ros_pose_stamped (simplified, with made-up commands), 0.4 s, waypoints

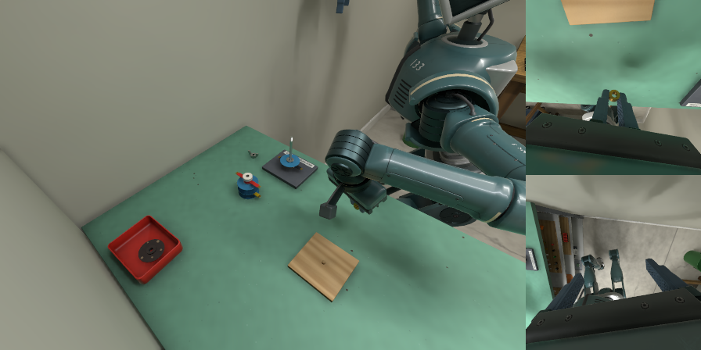R 373 -185 335, 0 0 -100, 0 -100 0, 110. L 181 430 70, -24 -34 -91, 81 -58 0, 17. Base. Camera 231 841 521, 30 -65 -70, -92 -39 -3
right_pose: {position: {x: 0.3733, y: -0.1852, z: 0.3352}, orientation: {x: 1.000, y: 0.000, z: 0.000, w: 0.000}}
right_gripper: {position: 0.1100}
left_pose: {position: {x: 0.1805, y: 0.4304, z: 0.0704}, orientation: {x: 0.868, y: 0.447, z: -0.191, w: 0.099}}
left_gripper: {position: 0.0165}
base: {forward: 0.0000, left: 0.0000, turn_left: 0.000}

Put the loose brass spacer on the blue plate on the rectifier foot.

right_pose: {position: {x: 0.3732, y: -0.1851, z: 0.3358}, orientation: {x: 1.000, y: 0.000, z: 0.000, w: 0.000}}
left_pose: {position: {x: 0.2083, y: 0.4180, z: 0.1158}, orientation: {x: 0.954, y: 0.290, z: -0.074, w: 0.023}}
left_gripper: {position: 0.0003}
base: {forward: 0.0000, left: -0.0001, turn_left: 0.000}
